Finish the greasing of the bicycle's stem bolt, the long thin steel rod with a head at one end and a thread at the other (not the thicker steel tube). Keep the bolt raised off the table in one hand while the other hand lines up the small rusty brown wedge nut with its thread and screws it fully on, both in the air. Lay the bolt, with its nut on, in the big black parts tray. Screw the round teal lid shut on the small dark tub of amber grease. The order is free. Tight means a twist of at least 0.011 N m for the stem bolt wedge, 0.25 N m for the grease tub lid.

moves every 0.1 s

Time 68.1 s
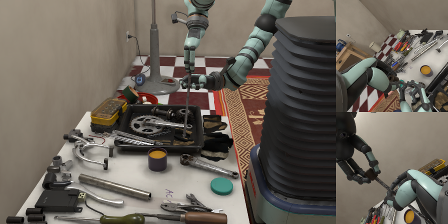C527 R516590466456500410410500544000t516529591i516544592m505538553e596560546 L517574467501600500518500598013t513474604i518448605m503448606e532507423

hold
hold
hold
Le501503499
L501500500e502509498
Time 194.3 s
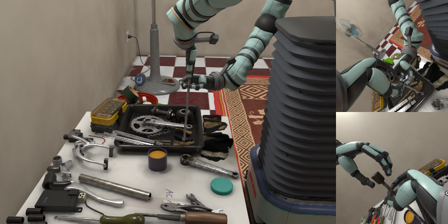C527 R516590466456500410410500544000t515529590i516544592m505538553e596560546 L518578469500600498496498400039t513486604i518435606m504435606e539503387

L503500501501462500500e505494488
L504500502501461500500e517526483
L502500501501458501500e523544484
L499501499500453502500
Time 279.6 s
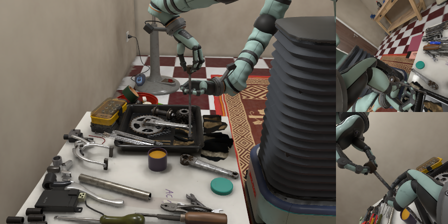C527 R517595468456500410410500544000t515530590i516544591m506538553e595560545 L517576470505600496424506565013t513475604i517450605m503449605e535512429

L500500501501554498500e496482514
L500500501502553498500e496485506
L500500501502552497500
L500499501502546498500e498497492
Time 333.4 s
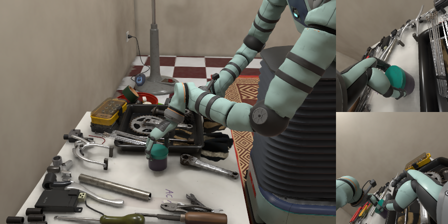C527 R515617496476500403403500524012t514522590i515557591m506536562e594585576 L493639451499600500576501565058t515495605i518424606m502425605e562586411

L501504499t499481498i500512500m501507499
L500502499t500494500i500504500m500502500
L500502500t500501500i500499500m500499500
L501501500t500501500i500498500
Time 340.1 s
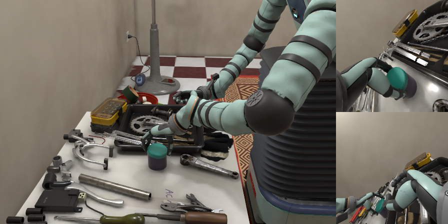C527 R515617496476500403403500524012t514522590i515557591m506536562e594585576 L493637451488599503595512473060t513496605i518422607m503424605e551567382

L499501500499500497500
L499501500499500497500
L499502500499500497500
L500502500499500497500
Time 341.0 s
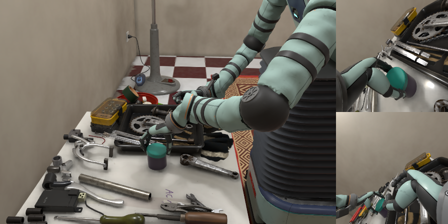C527 R515617496476500403403500524012t514522590i515557591m506536562e594585576 L492637451493600502596507472060t513496605i518422607m503424605e548565382

L500499500501501499500
L499499500500500497500
L499499500499500497500
L500500500499500497500t499474497i499510501m501512499
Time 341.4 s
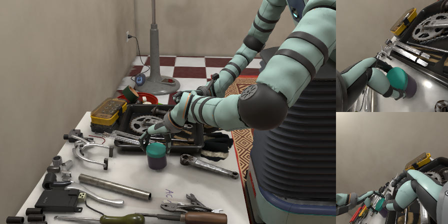C527 R515617496476500403403500524012t514522590i515557591m506536562e594585576 L492636451496600503596505472060t513496605i518422607m503424605e547564382

L500500500
hold
hold
hold
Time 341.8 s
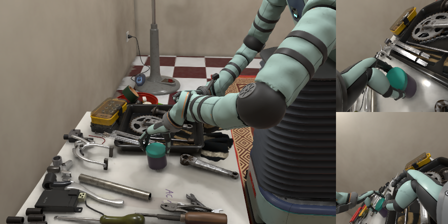C527 R515617496476500403403500524012t514522590i515557591m506536562e594585576 L492636451497600503596503472060t512496605i518422607m503423605e547564383

L500500500499500500500t500481499i499506501m501509500
Lt500486500i499503501m501508500
Lt500489500i500502500m501507500
Lt500492500i500501500m501507500
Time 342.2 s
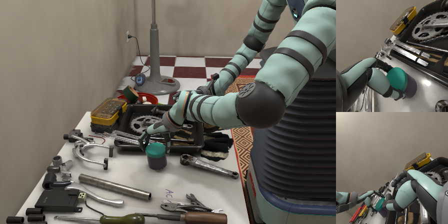C527 R515617496476500403403500524012t514522590i515557591m506536562e594585576 L492636451497600502596503472062t512497605i518421607m503423606e547564383

Lt500492500i499500500m501506500
L502501500t500493500i499499499
Lt500494500
L502501500499500501500i500499499m500505499
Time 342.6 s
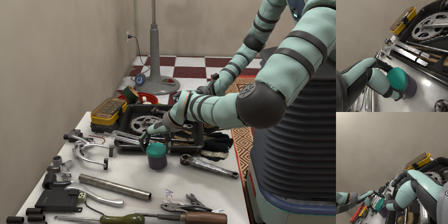C527 R515617496476500403403500524012t514522590i515557591m506536562e594585576 L492636451497600502596503472063t512497605i517420607m504424606e547564383

L502501500t500495500
L503502500i500498499
hold
L502501500500500500500i499497499m501504500
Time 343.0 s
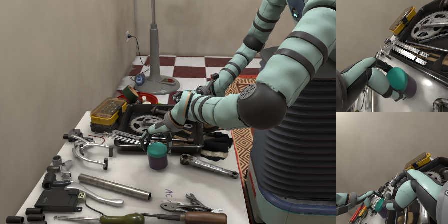C527 R515617496476500403403500524012t514522590i515557591m506536562e594585576 L493636451496600501596504472063t512498605i518420607m503424605e547564383

hold
hold
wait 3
L501502499
hold
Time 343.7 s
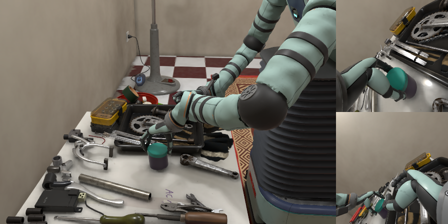C527 R515617496476500403403500524012t514522590i515557591m506536562e594585576 L493636451496600501596504472064t512498605i517420607m504424605e548565383

hold
hold
L501502500501500499500t501491501i500501500m500506500
L501502499503500499500t501486501i500503501m500507500
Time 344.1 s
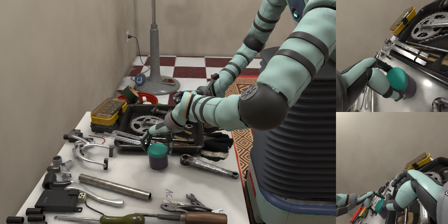C527 R515617496476500403403500524012t514522590i515557591m506536562e594585576 L493636451496600502596505472063t512498605i517420607m504424605e548565382

hold
L501503499500500499500t501486500m500507500
L501503500499500499500i500503501m501508500
L501504500499500499500
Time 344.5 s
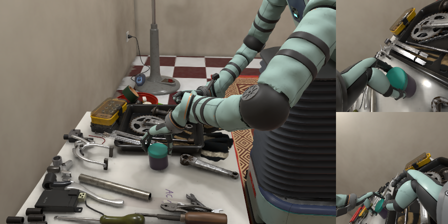C527 R515617496476500403403500524012t514522590i515557591m506536562e594585576 L493637451496600503596504472062t513496605i517420607m503424605e548564382

L501504500498500498500t500488500
L501504500
L501504501499500498500
L501504501498500498500
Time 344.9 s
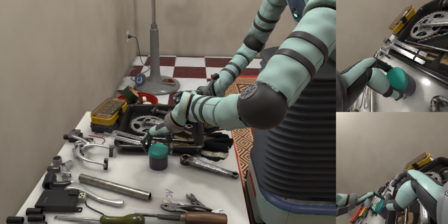C527 R515617496476500403403500524012t514522590i515557591m506536562e594585576 L494637451498600501596502472062t513497605i517421607m504424605e547564383

hold
L501505500499500498500
hold
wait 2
L501502500500500500500
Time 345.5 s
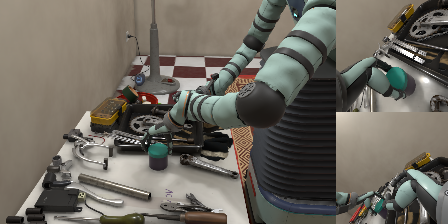C527 R515617496476500403403500524012t514522590i515557591m506536562e594585576 L494637451500600500596500472062t513497605i517421607m504424605e547564383

L501500500500499501500
L500500500500494501500
L500500500501489500500e503506506
L501501500500491499500
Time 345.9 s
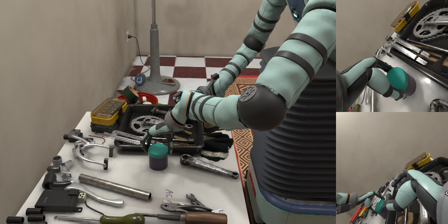C527 R515617496475500403403500525012t514522590i515557591m506536562e594585576 L493637451499600500598501481062t513497605i518421607m504424606e548566384

L501502500
L501503500499499499500
L500504500500500498500
hold
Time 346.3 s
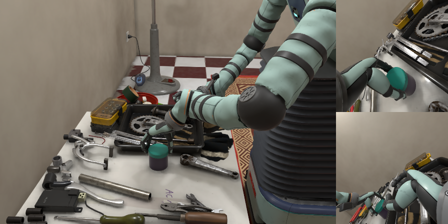C527 R515617496476500403403500524012t514522590i515557591m506536562e594585576 L493637451500600500599500484062t513497605i518421607m504424606e548566385

L501504500
hold
hold
L501502500500500501500
L501500499500499502500
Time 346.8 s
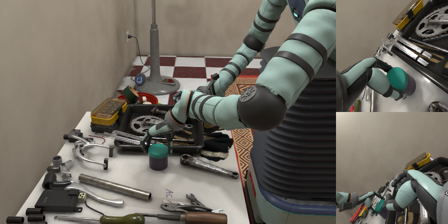C527 R515617496476500403403500524012t514522590i515557591m506536562e594585576 L494637451499600500599501484062t513497605i518421607m504424606e548567385

L501500499501493501500
L501501500501488500500
L501501500500492500500
L500502501499497499500
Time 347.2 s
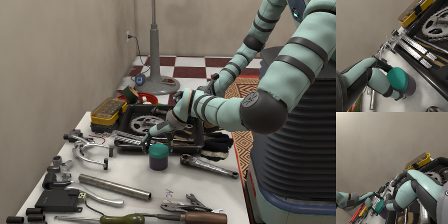C527 R515617496476500403403500524012t514522590i515557591m506536562e594585576 L494637451499600500600501496062t513497605i518421607m504424606e550569386

L500503500499499498500
L500504500
L500504500500501499500
hold
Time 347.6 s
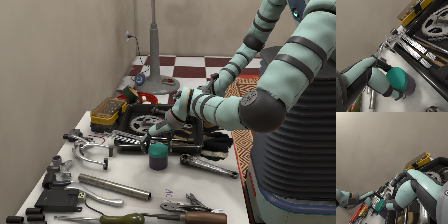C527 R515617496476500403403500524012t514522590i515557591m506536562e594585576 L493637451500600500600500496062t513497605i518421607m504424606e549569387

hold
L501502500500500501500
L501500499500499502500
L501500499501493501500e501503503
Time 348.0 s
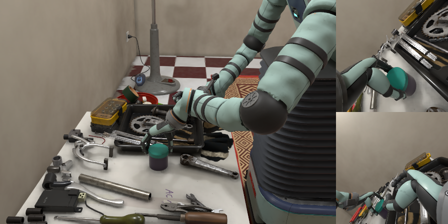C527 R515617496476500403403500524012t514522590i515557591m506536562e594585576 L493637451499600500600501498062t513497605i518421607m504424606e550570387

L501501500501488500500
L501501501500492500500
L500502500499497499500
L500503500
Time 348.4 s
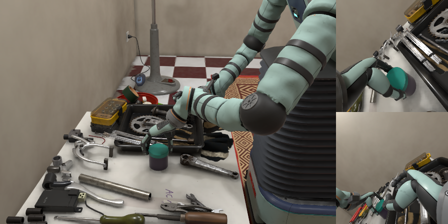C527 R515617496476500403403500524012t514522590i515557591m506536562e594585576 L493637451499600500600501508062t513497605i518421607m504424606e550572389

L501504500500500498500
hold
hold
L501502499500500501500
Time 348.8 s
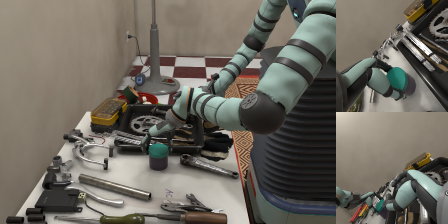C527 R515617496476500403403500524012t514522590i515557591m506536562e594585576 L493637451500600500600500508062t513497605i518421607m504424606e550572389

L501500499500499502500
L501500499501493501500
L501501500501489500500
L500501500500492500500
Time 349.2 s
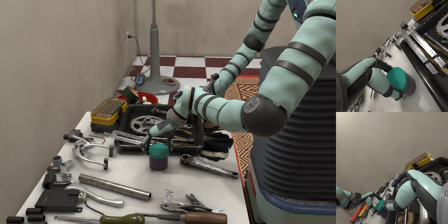C527 R515617496476500403403500524012t514522590i515557591m506536562e594585576 L494637451499600501598501519062t513497605i518421607m504424606e552574391

L500502500499497499500
L500503500
L501504500500500498500
L501504500
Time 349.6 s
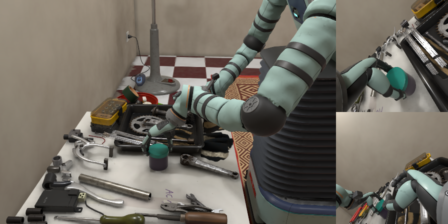C527 R515617496476500403403500524012t514522590i515557591m506536562e594585576 L493637451501600500598499520062t513497605i518421607m504424606e552574392

hold
hold
L501502500499500501500
L501500500499500502500
L501500500500500503500
